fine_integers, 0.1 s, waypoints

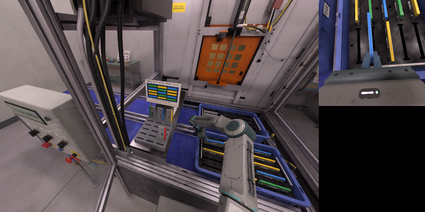R 655 -51 868, -3 -61 -79, -100 6 0, 9. Base. Head 16 35. Camera 8 174 1615, 78 23 -58, 28 -96 0
65485,-5101,86800,17881,-18905,6075,905,0,0,0,2804,6193

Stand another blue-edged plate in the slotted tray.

64895,-5277,86380,17888,-18908,6013,6,1,1,6,2662,6183
